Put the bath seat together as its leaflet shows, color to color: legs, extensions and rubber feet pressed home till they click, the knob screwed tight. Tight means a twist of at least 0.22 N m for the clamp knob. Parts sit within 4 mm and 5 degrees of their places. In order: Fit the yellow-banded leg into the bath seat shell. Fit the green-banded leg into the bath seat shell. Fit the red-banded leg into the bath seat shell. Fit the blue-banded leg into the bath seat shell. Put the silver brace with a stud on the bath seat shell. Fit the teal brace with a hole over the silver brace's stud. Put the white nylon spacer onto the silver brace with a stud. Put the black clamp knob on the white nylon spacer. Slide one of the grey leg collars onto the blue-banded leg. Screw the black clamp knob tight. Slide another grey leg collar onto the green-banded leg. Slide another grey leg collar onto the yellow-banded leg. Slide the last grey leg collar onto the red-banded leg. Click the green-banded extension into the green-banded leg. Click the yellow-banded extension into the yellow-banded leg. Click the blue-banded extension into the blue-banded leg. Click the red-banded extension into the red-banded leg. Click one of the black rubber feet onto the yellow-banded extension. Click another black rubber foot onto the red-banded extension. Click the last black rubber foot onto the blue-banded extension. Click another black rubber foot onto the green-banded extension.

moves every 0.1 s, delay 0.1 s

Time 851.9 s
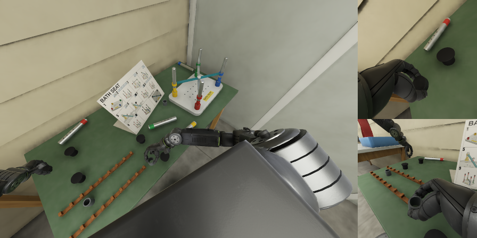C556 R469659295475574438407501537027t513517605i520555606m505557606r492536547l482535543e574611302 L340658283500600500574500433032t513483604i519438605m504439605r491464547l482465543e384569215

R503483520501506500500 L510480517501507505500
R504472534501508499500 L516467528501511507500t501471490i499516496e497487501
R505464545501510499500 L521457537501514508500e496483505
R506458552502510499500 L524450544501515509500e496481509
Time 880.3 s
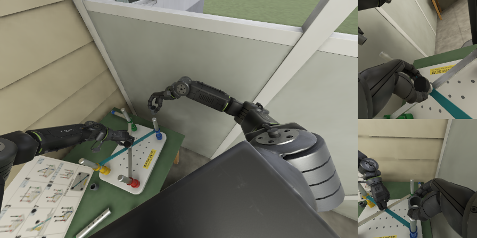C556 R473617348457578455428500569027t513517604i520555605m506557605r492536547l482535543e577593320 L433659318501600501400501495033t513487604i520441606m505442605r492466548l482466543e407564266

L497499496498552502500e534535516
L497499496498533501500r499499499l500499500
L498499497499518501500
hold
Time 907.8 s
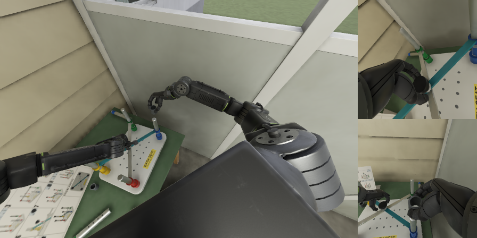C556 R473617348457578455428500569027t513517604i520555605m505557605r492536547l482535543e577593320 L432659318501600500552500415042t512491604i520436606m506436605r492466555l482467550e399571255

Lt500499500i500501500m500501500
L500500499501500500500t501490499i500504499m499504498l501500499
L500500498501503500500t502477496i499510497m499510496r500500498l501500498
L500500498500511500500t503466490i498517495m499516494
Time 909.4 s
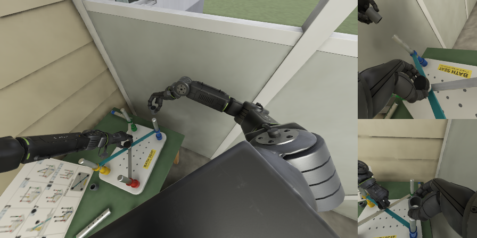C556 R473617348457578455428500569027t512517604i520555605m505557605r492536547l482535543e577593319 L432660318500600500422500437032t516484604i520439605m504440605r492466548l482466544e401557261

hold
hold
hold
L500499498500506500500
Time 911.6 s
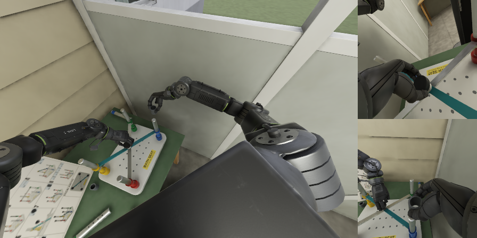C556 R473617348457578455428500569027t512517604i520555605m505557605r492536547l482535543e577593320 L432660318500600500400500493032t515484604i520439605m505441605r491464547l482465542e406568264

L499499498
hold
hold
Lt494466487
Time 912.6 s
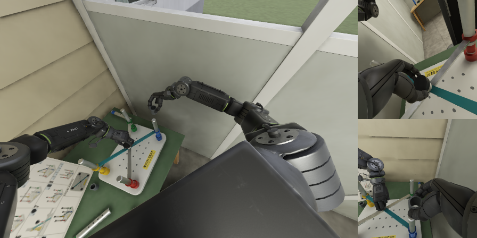C556 R473617348457578455428500569027t512517604i520555605m505557605r492536547l482535543e577593320 L432660318500600499400500501036t515486604i520436606m504439605r491464547l482465542e407568264

Lt500502500i500499500m500498500
Lt499505500i500495500m501495500r500501501l500500501
Lt499509500i499489500m501488500l501502502
Lt498508500m501489500r500502505l500501503
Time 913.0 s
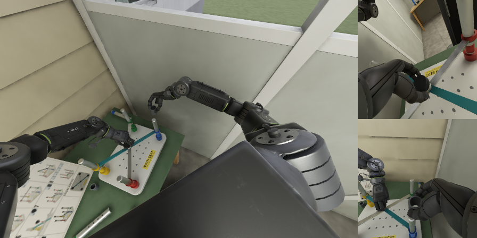C556 R473617348457578455428500569027t513517604i520555605m505557605r492536547l482535543e577593320 L432660318500600499400500502046t515491604i520431606m505433605r491465548l482465543e407568265

Li500496500m500493500r500501504l500501505
Lt499502500m500498500l500501504
Lt499500500r500500502l501501503
R500501498500501500500 L501498499l501501502
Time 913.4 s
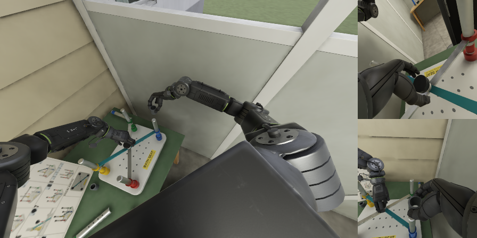C556 R473617348457578455428500569027t513517604i520555605m505557605r492536547l482535543e577593320 L432660318500600499400500502057t513496604i520426606m505426605r491466552l482467548e407568265

R497512497500505500500 L500491499r500500502
R494525496500510499500 L500482499l500500501
R492534495500514499500 L500473499r500500502
R492535494501514499500t500516497 L500468498e488480493
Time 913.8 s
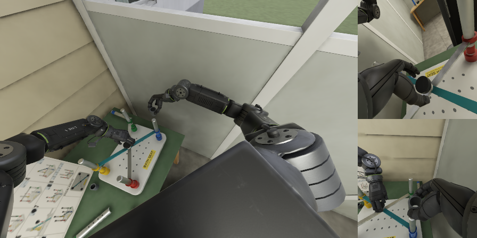C556 R472623347454579458433501575027t513517604i520555605m505557605r492536547l482535543e576596318 L432656318500600500400500502056t513495604i520426606m505426605r491466554l482468550e405565264

R494526495501511500500t500518496i499493499m500491497 L500468498e487484490
Rt501519495i499492498m500490496 L500472498r500500501e490488493
Rt501517496i499493498m500491497 L500481498e494493495
Rt501514497i499494498m500492497 Le498497499
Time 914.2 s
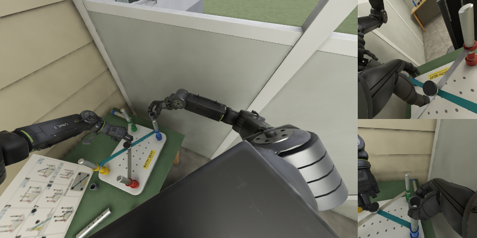C556 R470629347451579463441500580026t513517604i520555606m505557605r492536547l482535543e575600315 L432647318500600500400500502056t513495604i520426606m505426605r491466555l482468550e401560262

hold
hold
hold
R500502498
R501505497
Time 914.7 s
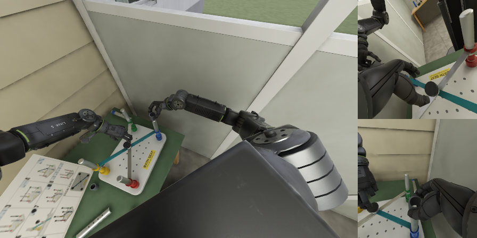C556 R470630347451579463441500581027t513517604i520555605m506557605r492536547l482535543e575600314 L432646318500600499400500502056t513495604i520426606m505426605r491466555l482468550e401560261

R501508497
R501510498
R500511499
R500511499
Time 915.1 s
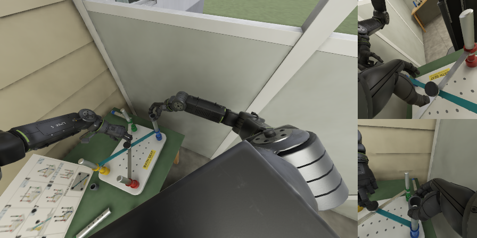C556 R470633346451579463441500581027t513517604i520555605m506557605r492536547l482535543e575601313 L432646318500600500400500502056t513495604i520426606m505426605r491466555l482468550e401560261

R500508499
hold
hold
hold
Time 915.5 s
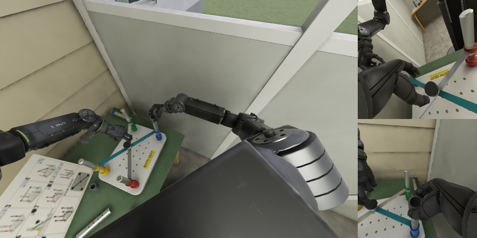C556 R470635346451579463441500581027t513517604i520555605m506557605r492536547l482535543e575602313 L432646318500600500400500502056t513495604i520426606m505426605r491466555l482468550e401560261

hold
R500510499
R500520499
R500531499
R501535499
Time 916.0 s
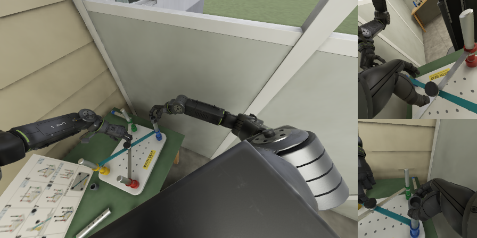C556 R470641347451579463441500580027t513517604i520555605m506557605r492536547l482535543e574603312 L432646318500600500400500502056t513495604i520426606m505426605r491466555l482468550e401560261

R501538498
R500538498t501517496m500491497
R500539499t501518495i499493498
R500537499t501520495i499492498m500490496
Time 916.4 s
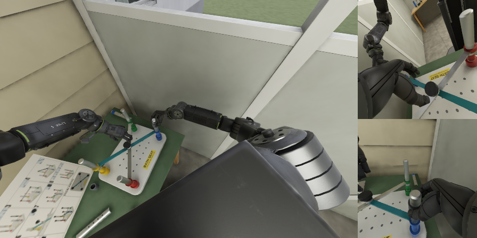C556 R470651346450579463441500580027t513517604i520555605m506557605r492536547l482535543e572606310 L432646318500600500400500502056t513495604i520426606m505426605r491466555l482468550e401560261

R501531499
R501523499
R500516499
R500511499t501514497i499495499m499492497
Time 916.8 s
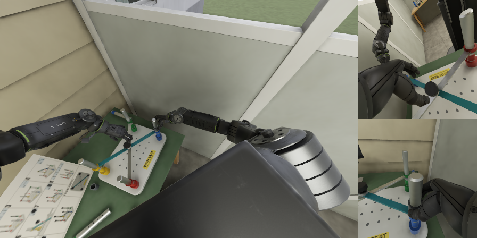C556 R470660346450579463441500580026t513517604i520555605m506557605r492536547l482535543e570608308 L432646318500600500400500502056t513495604i520426606m505426605r491466555l482468550e401560261

R500507499
hold
Ri499494498
hold
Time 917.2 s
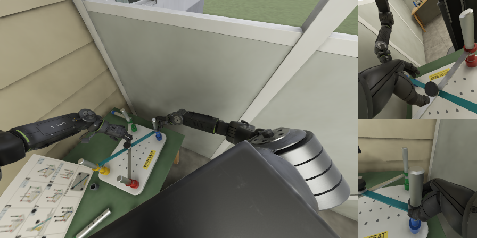C556 R470662346451579463441500581027t513517604i520555606m506557605r492536547l482535543e569608308 L432646318500600500400500502056t513495604i520426606m505426605r491466555l482468550e401560261

hold
Rt500507499i500497500m500496499
Rt500501500i500500501m500500501
Rt500499500i500501500m500501500
Rt500499500i500502500m500502500
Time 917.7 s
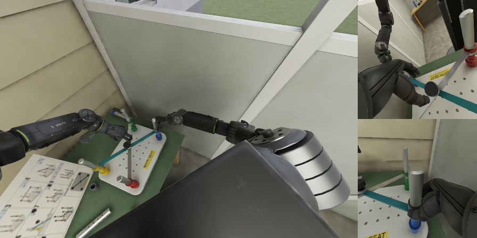C556 R470662346451579463441500581029t513516605i520556606m506558606r492536547l482535543e569608308 L432646318500600500400500502056t513495604i520426606m505426605r491466555l482468550e401560261

Rt500498499i500502499m500502499
Rt500498500i500503500m500503500
Rt500493500i500511500m500509500r500500502l500499503
Ri500512500m500509500r500499503
Rt500496500r500498506l500498505
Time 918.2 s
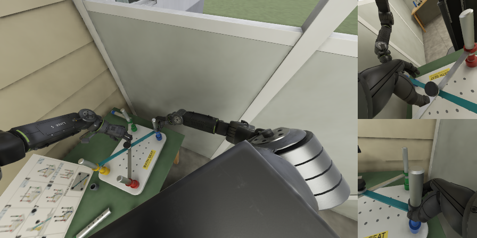C556 R470662346451579463441500581041t512511604i520564606m506565606r492536548l482534544e569608308 L432646318500600500400500502056t513495604i520426606m505426605r491466555l482468550e401560261

Rt500499500r500500504
Ri500501500m499501500r500500502l500500503
Rr500500502l501500501
R505499502l501500501 L506499494500499499500t500496500i500503500m500504500
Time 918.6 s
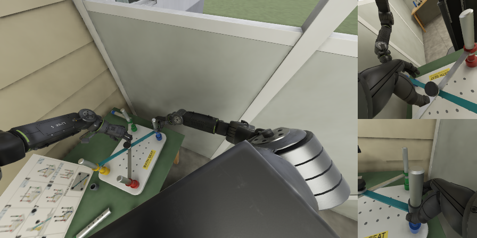C556 R470662346451579463441500581049t512509604i520570606m505569605r492535553l482533548e569608308 L432646318500600500400500502056t513495604i520426606m505426605r491466555l482468550e401560261

R514499508l500500501 L515499485501497497500
R523498515r500500502l500500501 L528497474501495493500t500499500i500499500m500501500
R530495520l500500501 L541494463501491489500t500490500i499503500m500504499r500500499
R530490520 L550488459501488485500t500499500i500501500m500501500r501500500
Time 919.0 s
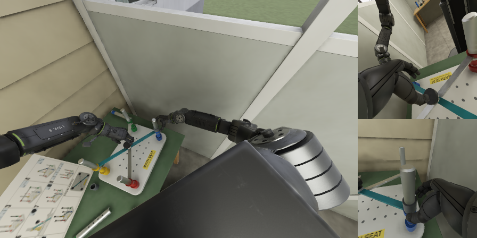C556 R475662350451579463441500581049t512509604i520570606m505569605r492534555l482533550e572606309 L439646312506600501400506497050t513491604i520428606m505429605r491466555l482468550e397558257

R526484517 L553482459501485482500t500492500i500503500m500504500r500500499
R518484512 L550477463501484480500t500503500m500499500r500500501
R510488506 L545474469501482479500
L539472474500481479500
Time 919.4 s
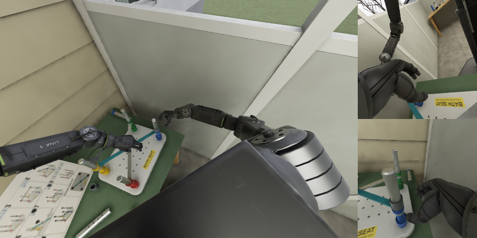C556 R482658355450579463441500581049t512509604i520570606m505569605r492534555l482533550e577603311 L455640301524597504405524482045t513489604i520431606m505431605r492466556l482467550e391559247

L533472479500481479500
L527471482500480480500
L521471485499480481500
L516472487498479482500
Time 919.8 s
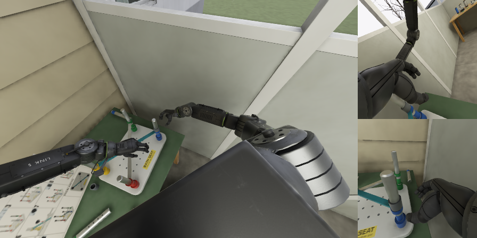C556 R482657355450579463441500581049t512509604i520570606m505569605r492534555l482533550e577602312 L465631295542590511418543463047t513490604i520431606m505430605r492466556l482467550e387563235

L511473489498479482500
L506474491497478483500
L500475492497478484500
L496477492496478484500
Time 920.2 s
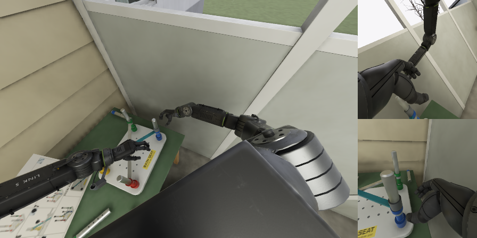C556 R482657355451579463441500581049t512509604i520570606m505569605r492534555l482533550e577602312 L468622293553582520437554445047t513491604i520431606m505430605r492466556l482467550e385568223

L492479492496478484500
L488482492496477485500
L484484492495477486500
L480487492495477486500
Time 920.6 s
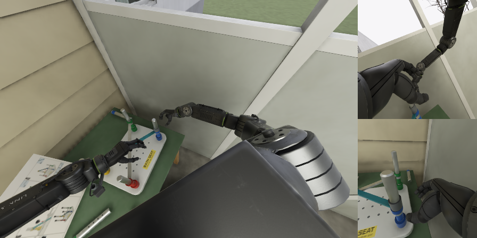C556 R482657355451579463441500581049t512509604i520570606m505569605r492534555l482533550e577602312 L465616291560574530461560430047t513491604i520431606m505430605r492466556l482467550e386574208

L477490491494477487500
L473493490494477487500
L469496488493476488500
L466499486492476488500
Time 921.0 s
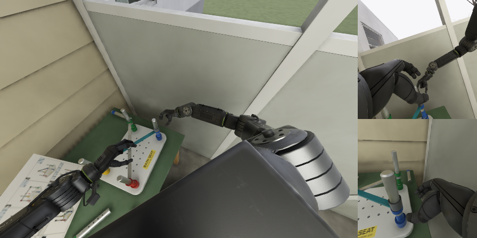C556 R482657355451579463441500581049t512509604i520570606m505569605r492534555l482533550e577602312 L458613289562568540488558420047t513491604i520431606m505430605r492466556l482467550e390579192

L464503485492476489500
L462506483492476489500
L460510482491476490500
L457513480491476490500
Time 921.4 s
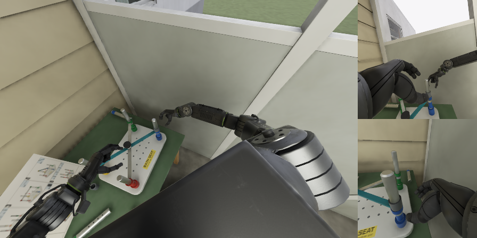C556 R482657356451579463441500581049t512509604i520570606m505569605r492534555l482533550e577602312 L447614285559565549515551415047t513491604i520431606m505430605r492466556l482467550e397581177

L455516478490476490500
L453520475490476490500
L451524473490476491500
L449528471489476491500
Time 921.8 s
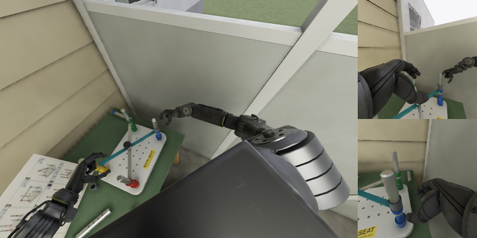C556 R482657356451579463441500581049t512509604i520570606m505569605r492534555l482533550e577602312 L433619278553564556540539417047t513491604i520431606m505430605r492466556l482467550e406580164

L448532470489476492500
L447537469489476492500
L447543469489476492500
L447548469489477492500
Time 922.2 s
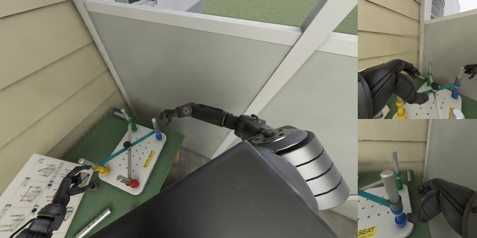C556 R482657356451579463441500581049t512509604i520570606m505569605r492534555l482533550e577602312 L414631269544566561565523428047t513491604i520431606m505430605r492466556l482467550e413580157

L448552471489478493500
L450556474490480494500
L453559478491482494500
L456562482492483495500
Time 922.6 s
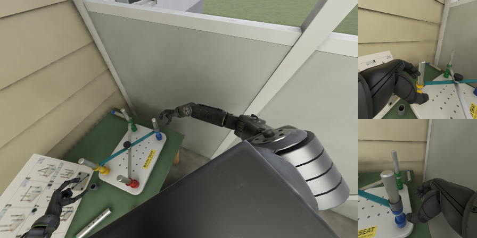C556 R482657356451579463441500581049t512509604i520570606m505569605r492534555l482533550e577602312 L400646262537569562579512439047t513491604i520431606m505430605r492466556l482467550e417584157

L459565486492485496500
L462567490493487496500
L466569495494489497500
L468570499494490498500
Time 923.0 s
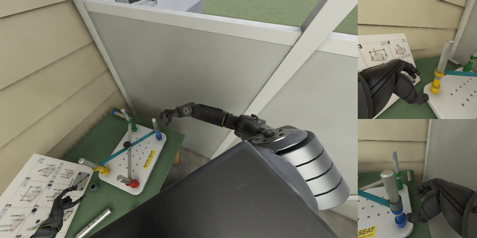C556 R482657356451579463441500581049t512509604i520570606m505569605r492534555l482533550e577602312 L388667259532572562587504451047t513491604i520431606m505430605r492466556l482467550e418594164

L471570504495492498500
L475564506496493499500
L481554506497495499500
L487538505497496500500e503523534
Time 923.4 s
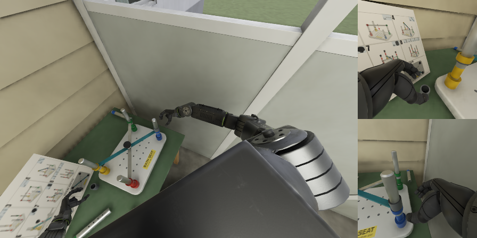C556 R482657356451579463441500581049t512509604i520570606m505569605r492534555l482533550e577602312 L380687260529573562590500457047t513491604i520431606m505430605r492466556l482467550e417605178

L493522503
hold
hold
hold
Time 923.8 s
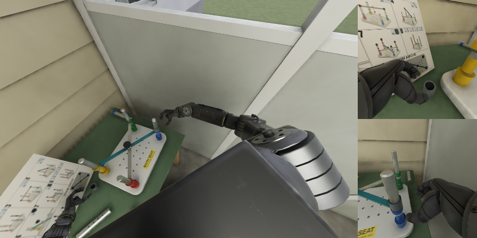C556 R482657356451579463441500581049t512509604i520570606m505569605r492534555l482533550e577602312 L378693261527575561591500459047t513491604i520431606m505430605r492466556l482467550e418608183

L500499499500500500500
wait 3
L503504504
L505509508
L507514513
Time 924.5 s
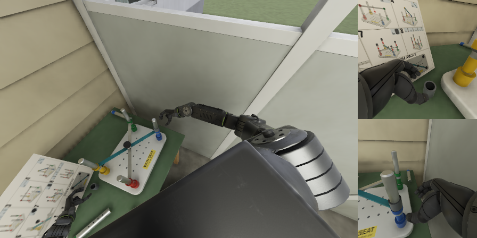C556 R482657356451579463441500581049t512509604i520570606m505569605r492534555l482533550e577602312 L378693261528574561591500459047t513491604i520431606m505430605r492466556l482467550e418609184

L507516514
L506516513
L506514512
L505512509
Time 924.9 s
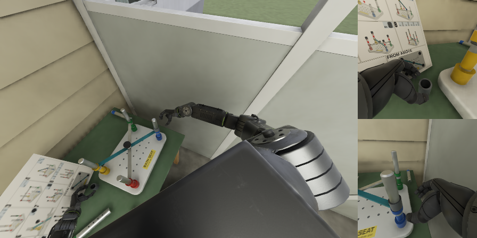C556 R482657356451579463441500581049t512509604i520570606m505569605r492534555l482533550e577602312 L379698265528574561591500459047t513491604i520431606m505430605r492466556l482467550e420612190

L505509508
hold
hold
hold
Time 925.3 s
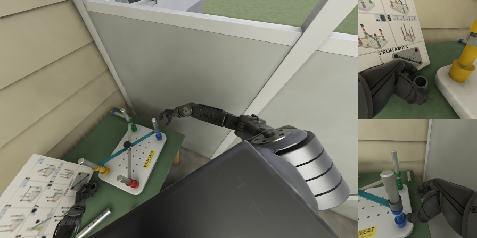C556 R482657356451579463441500581049t512509604i520570606m505569605r492534555l482533550e577602312 L381701268528574561591500459047t513491604i520431606m505430605r492466556l482467550e421614194

hold
Lt500497500i500502499m500503500
Lt500495500i500504499m500505500
Lt500495500i500505500
Lt500495500i500505500m500505500
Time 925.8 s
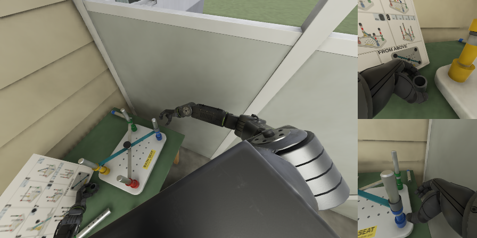C556 R482657356451579463441500581049t512509604i520570606m505569605r492534555l482533550e577602312 L381701268527575561591500459040t513487604i520434605m505434605r492466556l482467550e421614194

Lt500496500i500505500m500505500
Lt500496500i500505500m500505500
Lt500496500i500504500m500505500
Lt500496500i500504500m500505500
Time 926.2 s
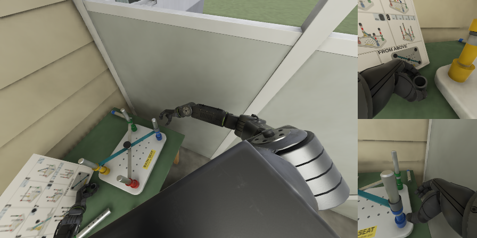C556 R482657356451579463441500581049t512509604i520570606m505569605r492534555l482533550e577602312 L381701268527575561591500459030t513483605i520441605m505440605r492466556l482467550e421614194

Lt500499500i500501500m501500500
Lt500492499i500503500m500502499r500500499
Lt501485497i499506499m500505498r500500497l501499498
Lt501481495i499508498m499508497
Lm500509497
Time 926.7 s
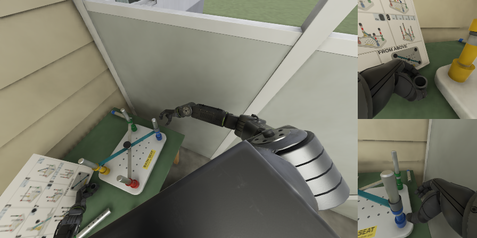C556 R482657356451579463441500581049t512509604i520570606m505569605r492534555l482533550e577602312 L381701268527575561591500459028t513481605i520441606m505440605r492466554l482467549e421614194

L500497499t501482495i499511497m500510497r500500498l500500498
L500493499r500500498
L500490499r500500498l500500498
L501487500t502482495r500500498l500500498
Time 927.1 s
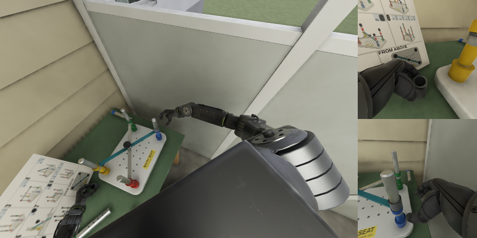C556 R482657356451579463441500581049t512509604i520570606m505569605r492534555l482533550e577602312 L381700268527575561591500459027t513481604i520441605m505440605r492466552l482467546e420613192

L500482500501500500500
L501476500r500500498l500499498
L500472499
L501473499r500499498
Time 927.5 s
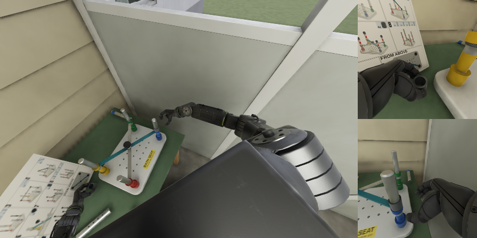C556 R482657356451579463441500581049t512509604i520570606m505569605r492534555l482533550e577602312 L381695268527574561591500459027t513481604i520441605m505441605r492466550l482466544e419611187

L501480499
L501488500
hold
Lr500499499l500499499
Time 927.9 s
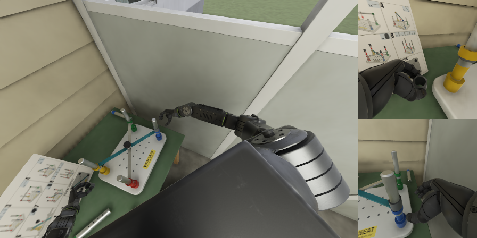C556 R482657356451579463441500581049t512509604i520570606m505569605r492534555l482533550e577602312 L381689268527574561591500459027t513481604i520441605m505441605r492465548l482466544e418609183

hold
hold
L506491491
L513482482
L523470472
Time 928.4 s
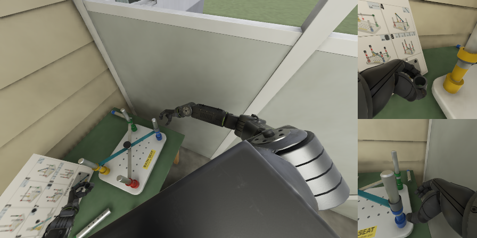C556 R482657356451579463441500581049t512509604i520570606m505569605r492534555l482533550e577602312 L381688267527574561591500459027t513481604i520441605m505441605r492465547l482465543e419607180

L531460467500501500500
L538452469500502500500
L543447476
L547446489500503500500
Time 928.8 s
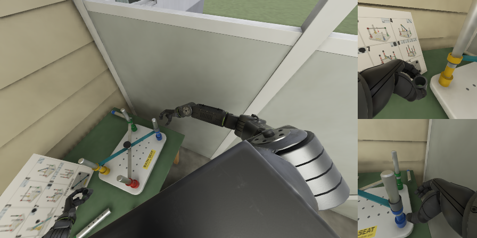C556 R482657356451579463441500581049t512509604i520570606m505569605r492534555l482533550e577602312 L390676258528575560591500459027t513481604i520441605m505441605r492465547l482465543e425600164

L549446502500503500500
L549448516500503500500e514489482
L548451528500503500500
L544455539500504500500
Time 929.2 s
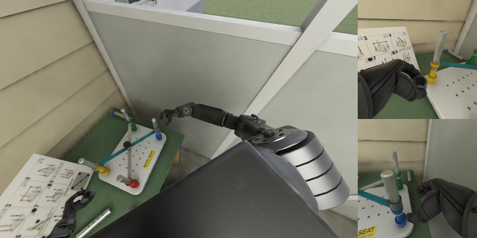C556 R482657356451579463441500581049t512509604i520570606m505569605r492534555l482533550e577602312 L407658260529575559590499456027t513481604i520441605m505441605r492465547l482465543e431596157

L541459547
L537464553500504500500
L533467558
L530470562500504500500
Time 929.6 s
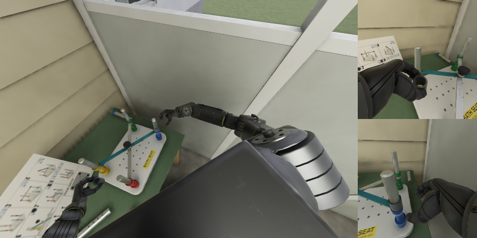C556 R482657356451579463441500581049t512509604i520570606m505569605r492534555l482533550e577602312 L417648273531576558589499454027t513481604i520441605m505441605r492465547l482465543e431604165

L526472564t503482495r499499499e493536560
L523475566500504500500
L520478568
L516480570500503500500
